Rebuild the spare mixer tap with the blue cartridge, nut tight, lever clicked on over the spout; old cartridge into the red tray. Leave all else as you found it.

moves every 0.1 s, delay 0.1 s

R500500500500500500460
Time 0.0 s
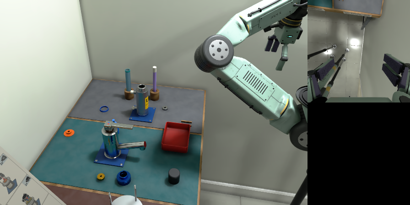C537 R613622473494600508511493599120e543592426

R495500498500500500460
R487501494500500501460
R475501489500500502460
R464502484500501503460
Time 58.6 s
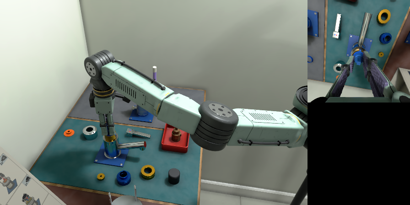C537 R461657418499600500503500400023e535609368

R500499500
R500492500
R501484500500499500500
R503474499500498500500
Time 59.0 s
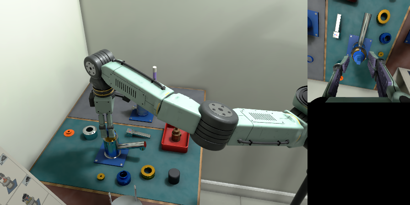C537 R461656418499600500503500400051e535609368

R507470496500494500500e506483501
R520481487500484499500e516483482
R533497478500474500500e524486463
R539512473500469500500
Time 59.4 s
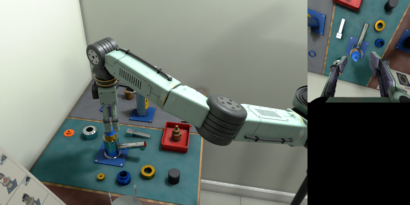C537 R466646414500600500520500402062e538603366

R539520475500470499500e525507455
R538527476501470499500e524513457
R535531478501472499500e526509463
R532534479501474499500e525509468
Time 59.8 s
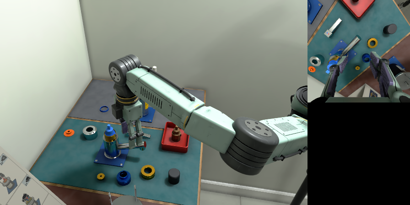C537 R482655403499600500559501419062e549604346

R530535481500477499500e520521470
R524534485500482499500e514524476
R518533489500486499500
R509526494500492499500
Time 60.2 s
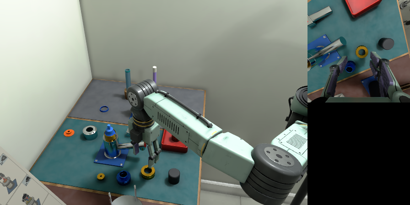C537 R492668396499600500579501439062e557610333

R504519498
R500510500
R500503500
hold
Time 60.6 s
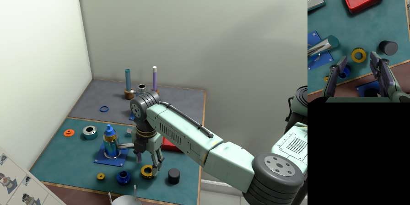C537 R494676395500600500583500445062e558614331

hold
R500505500
R500511500
R500516501
R500518500
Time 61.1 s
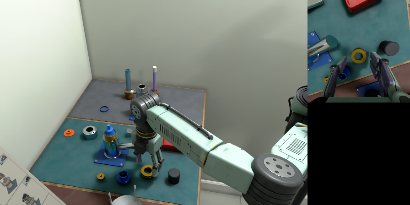C537 R494678395500600500583500444062e558616331

R501516500e500504499
R500512500
R500506500
hold
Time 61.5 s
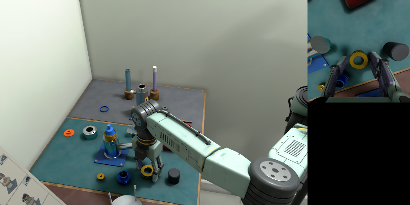C537 R494685395500600500583500444062e557618330

hold
hold
R500500500500500500460
R500500500500500500460
R500500500500500500460
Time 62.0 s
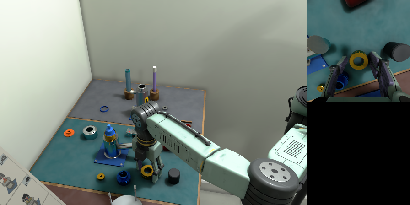C537 R494685395500600500583500444062e557618330

R500500500500500500460
R500500500500500500460
R500498500500500500490
R500492500500500500490
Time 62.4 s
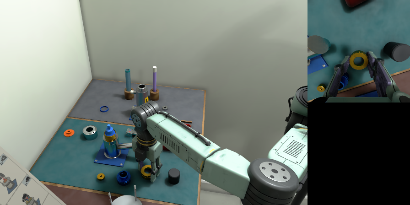C537 R494685395500600500583500444047e557618330

R499484501500499500490
R496474503500496500500
R491466505500493500500
R486460509500489500500e492478515
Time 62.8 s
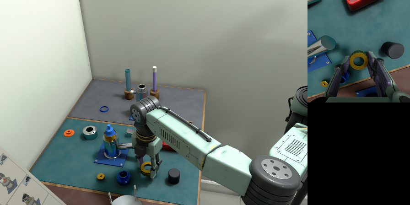C537 R494681395500600500584500445046e557616331

R482457511500486500500e489476519
R480456513500483500500e487477523
R478457514500481500500e486479525
R476460516500480501500e485480528
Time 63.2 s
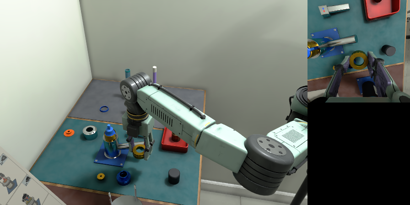C537 R487661400501600501593500464046e553607339

R472461518499478501500e482481533
R468468520499474500500e480486538
R464476522500471500500e477491543
R461489524500469501500e475498545
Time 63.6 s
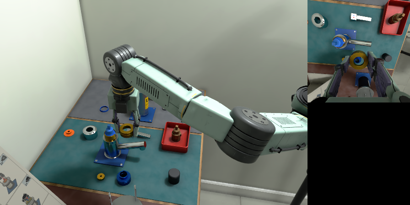C537 R478647406501600500600499490046e546599353

R464503523500471501500e477505541
R473518517500478501500
R486529508500489501500
R495528502500496501500
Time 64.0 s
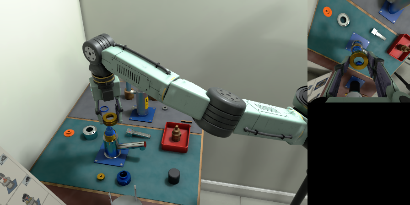C537 R463644417501600501595499533046e537601370

R499520499
R501510500
hold
R500500500
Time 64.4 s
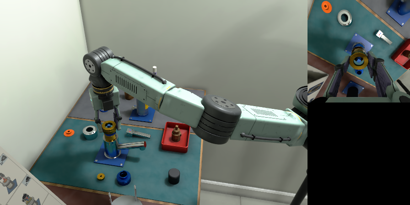C537 R461654418500600501592500539046e536605369

R500500500
hold
R500501500
R500502500
R500503500
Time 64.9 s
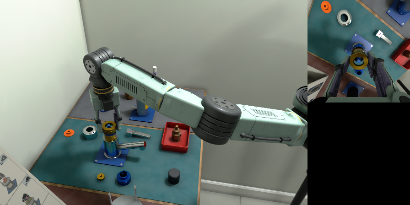C537 R461655418500600501592500538046e536605369

R500504500
R500505500
R500505500
R500505500
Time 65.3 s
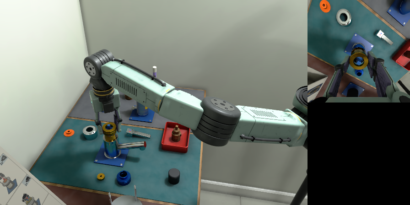C537 R461656418500600501592500538046e536606368

R500504500
R500504500
R500504500
R500505500e501499499
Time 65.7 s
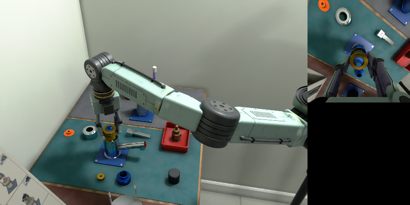C537 R461659418500600501592500538046e536607368

R500505500
hold
hold
R500500500
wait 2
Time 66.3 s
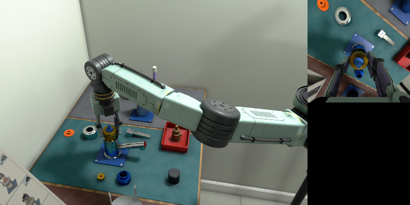C537 R461660418500600501592500538046e536607368

hold
R500501500500511500507
R500501500500524500500
R500502500500538501500e498505498
R500502500500549501500
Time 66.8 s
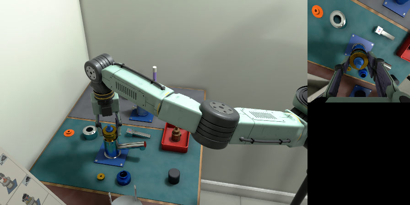C537 R461660418500600501597500523047e535608367

R500502500500555501500e499506497
R500502500500556500500
R500502500500556501500e498506498
R500502500500557501500
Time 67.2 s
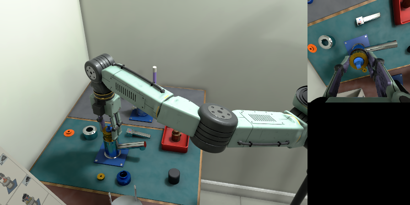C537 R461660418500600501582500443047e535610367

R500502500500555500500e499505499
R500502500500555500500
R499502500500556500500e499504500
R499502500500556500500
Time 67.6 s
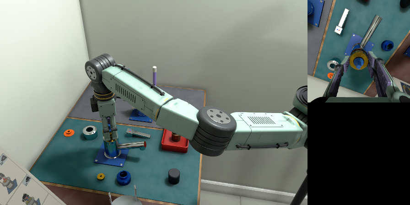C537 R461660418500600500517500401047e534612366

R499502500500557500500
R499502500500556501500e499506498
R499502500500556501500
R499502500500556501500e500504498
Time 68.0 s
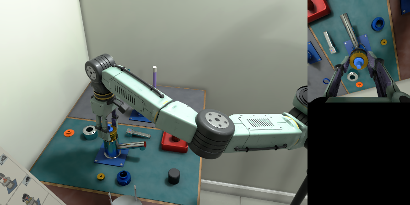C537 R461660418500600500440500420047e534615366

R499502500500555500500
R499502500500556500500e499504500
R499502500500556501500
R499502500500555501500e499504499
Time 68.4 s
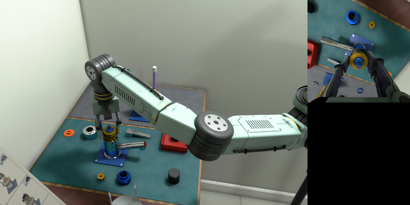C537 R461660418500600500401500487047e533616366

R499502500500556501500
R499502500500556501500e500502499
R500502500500556500500
R500502500500555500500e500502499
